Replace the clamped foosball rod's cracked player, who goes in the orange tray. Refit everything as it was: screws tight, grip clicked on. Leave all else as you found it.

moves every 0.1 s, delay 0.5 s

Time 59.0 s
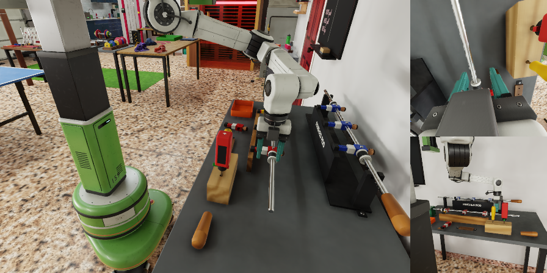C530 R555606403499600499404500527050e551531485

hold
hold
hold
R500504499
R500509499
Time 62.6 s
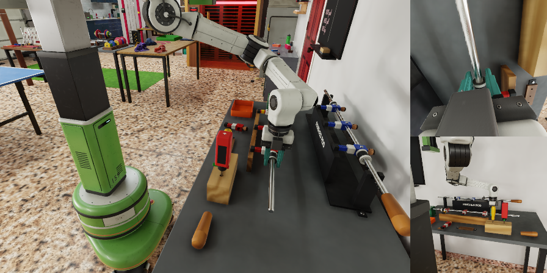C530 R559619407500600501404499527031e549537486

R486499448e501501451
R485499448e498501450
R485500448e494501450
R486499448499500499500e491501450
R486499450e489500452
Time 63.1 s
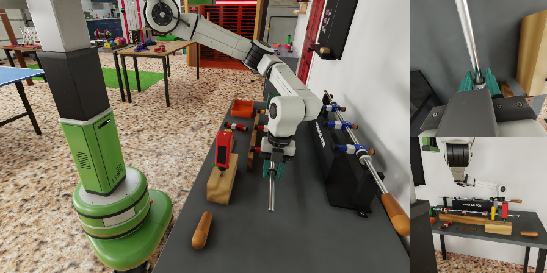C530 R554619389499600501404499527031e550539471

R487500456e488499457
R490500464
R493499475
R495500484
R496501490
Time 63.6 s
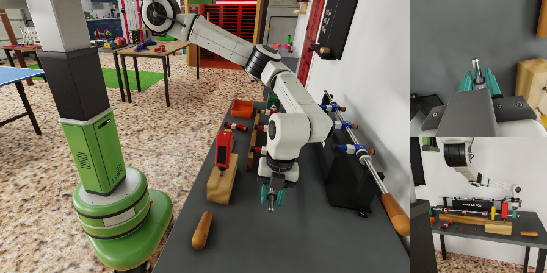C530 R546619361500600501404500527031e548540444

R494504491
R489507485
R483510478
R477513471
R474516468
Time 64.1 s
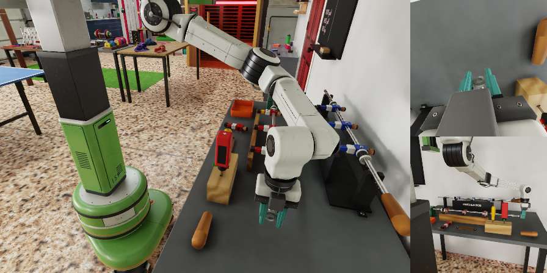C530 R542619347500600500404500527031e543539427

R475516470
R480512475
R487508482
R492505489
R496502495
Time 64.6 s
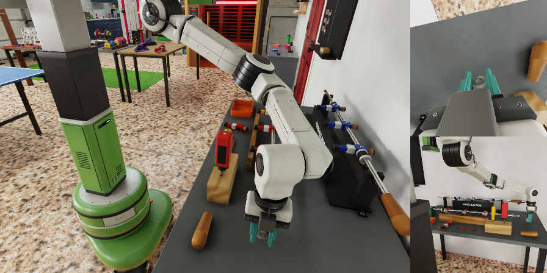C530 R533624335500600500404500527031e536542417

Re500497498
hold
hold
R500502500
R500505500
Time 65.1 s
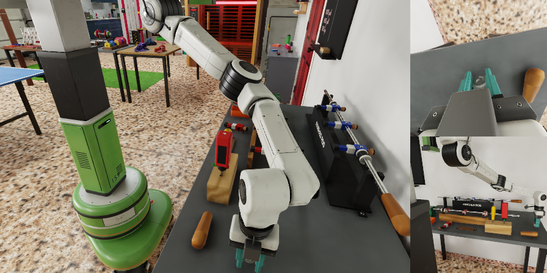C530 R525630325500600500404500527031e525544404

R499507500
R500508500
R500507501
R500504501500500500516
R500501500
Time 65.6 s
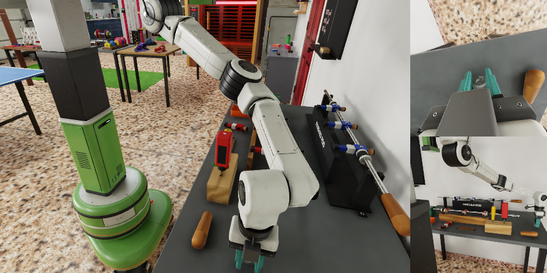C530 R525630325500600500404500527031e524543403

hold
R500500500
hold
hold
hold
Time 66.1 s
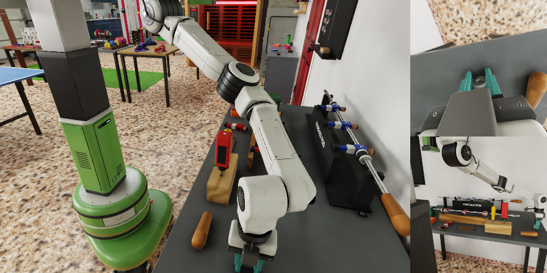C530 R525634325500600500404500527031e523545402

hold
hold
R500494500
R500488500
R501478502
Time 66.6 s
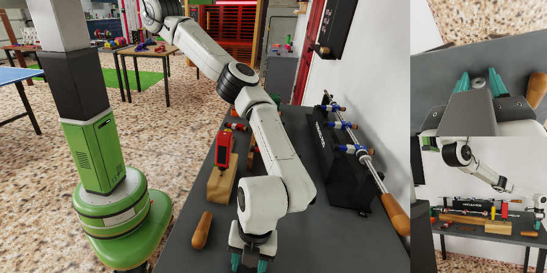C530 R525634325500600500404500527047e522545402

R502469505
R505461513e526482518
R508458521e531480526
R513465533e533484535
R516475542
R519486548
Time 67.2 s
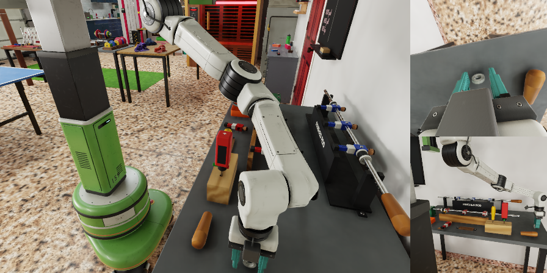C530 R525629326500600500404500527047e525543404

R519494549
R519499550e519500550
R520500550e516499550
R520501551e512500550
R520501550e509499550
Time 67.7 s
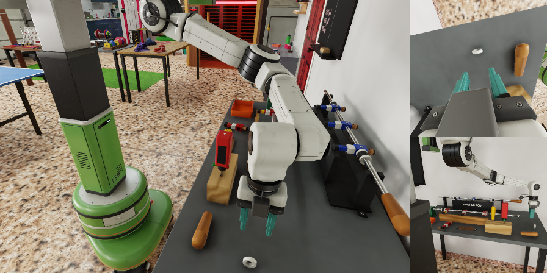C530 R532610341500600500404501527047e544535425

R519501550e506498550
R520501550e503498550
R520500550e500498549
R519500550e498496548
R519500549e496494547
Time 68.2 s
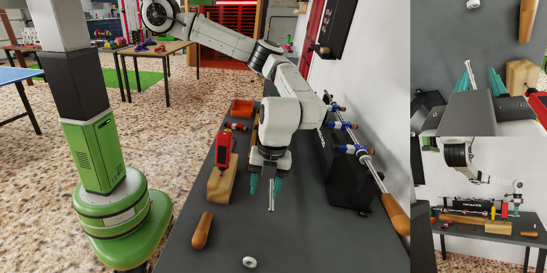C530 R541609365500600500404500527047e551536446

R519501548
R517500542
R513500535
R509500524
R506500515
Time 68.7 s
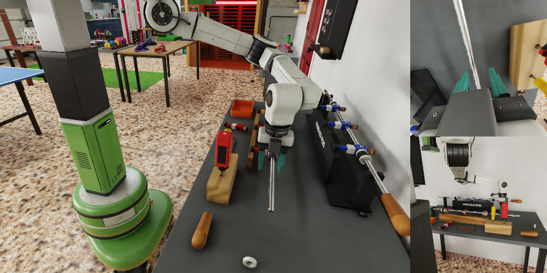C530 R552610392500600500404500527047e552534473

hold
R501500502
hold
hold
R499503500
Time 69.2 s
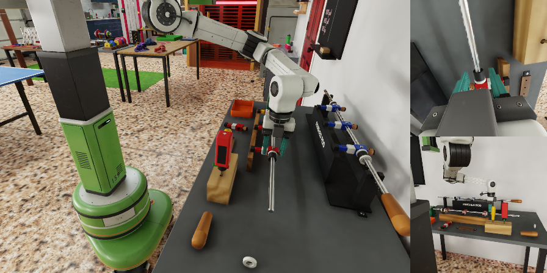C530 R560610412500600500404500527047e548533492

R499508500
R500515500
R500519500e499507496
R500517500
R500511500
R499506500
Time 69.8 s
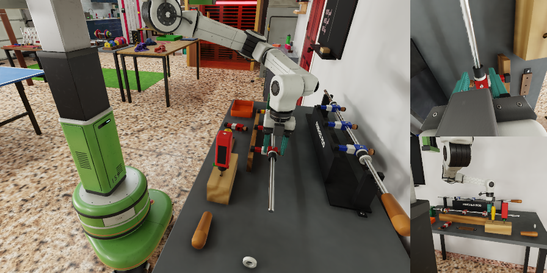C530 R561611414500600500404500527047e548533494

hold
hold
R500499500500500500470
hold
hold
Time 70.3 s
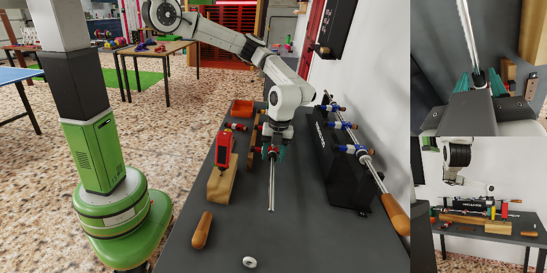C530 R561619414500600500404500527047e547536492

hold
hold
hold
hold
hold
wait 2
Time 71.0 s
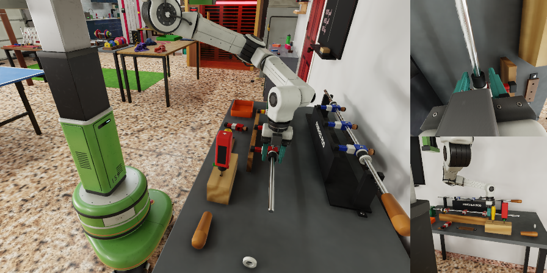C530 R561619414500600500404500527041e547537492

R498500495
R496499489
R494499479
R492499472
R490499467
R489499464
R489499463e505503467
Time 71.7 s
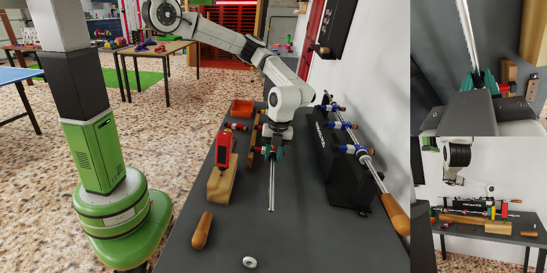C530 R561619413500600500404500527028e547537491

R489499463e505500467
R489499463
R489499463
R489499463
R489499463
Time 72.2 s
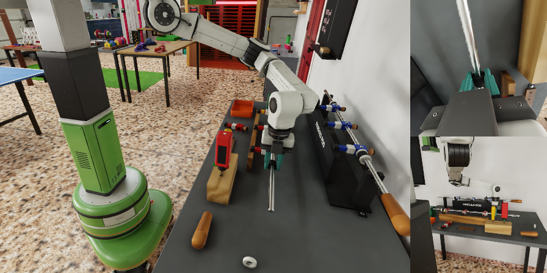C530 R557619401500600501404500527028e549539480

R489499463
R489499463e497500465
R489499463e496499465
R489499462e494500465
R489499463e492500465
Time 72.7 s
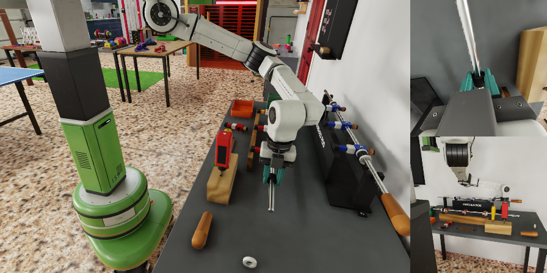C530 R552619383500600501404500527028e550540463

R489499463e491499466
R489499464
R490499466
R492499473
R494499481
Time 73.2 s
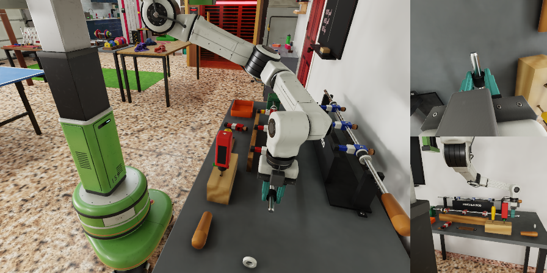C530 R547619363500600501404500527028e548540441

R498495491
R501489496
R508486495
R516488492
R524497494
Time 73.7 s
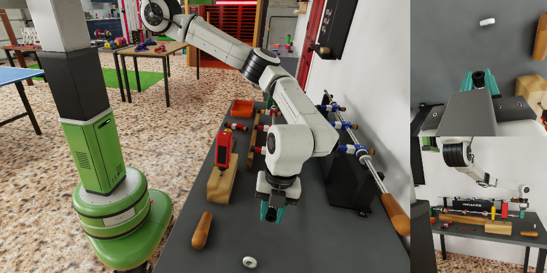C530 R542619348500600501404500527028e543540428

R529507501
R528516517e504504511
R526519531e509505525
R526521540
R525522541
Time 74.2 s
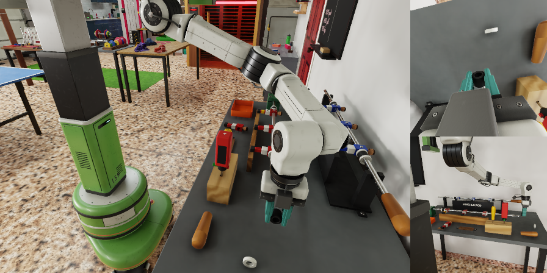C530 R545614344500600500404500527028e543538425

R522520537
R518516530
R512511521
R508507513
R503503506
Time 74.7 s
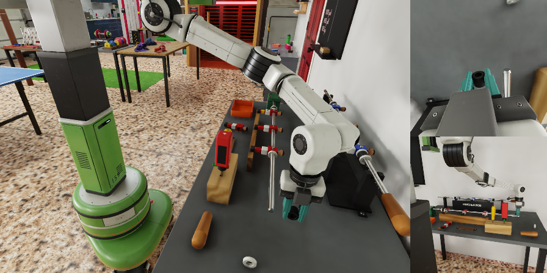C530 R561623357500600500404500527028e546541436

hold
hold
R500502500
R500505500
R500507500
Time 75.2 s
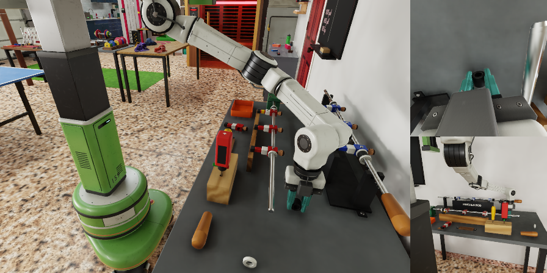C530 R568630369500600500404500527028e546544444

R500507500
R500506500
R500504500500500500517
hold
hold
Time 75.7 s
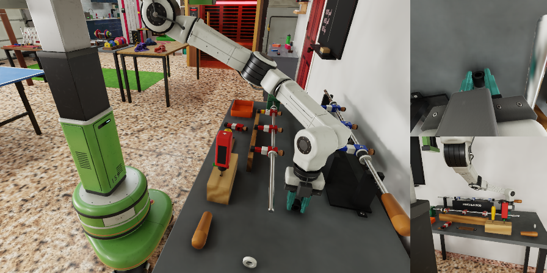C530 R569632369500600500404500527028e546545444

R500500500
hold
hold
hold
hold
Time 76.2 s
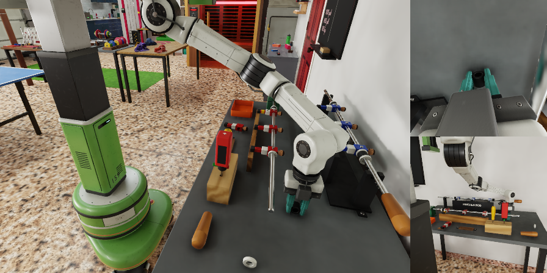C530 R569634369500600500404500527029e545547443

R500495500500500500506
R500489500
R500478502e508487507
R499469505e511483513
R498462512e512481522
R496459521e512481531
R495464533e510484541
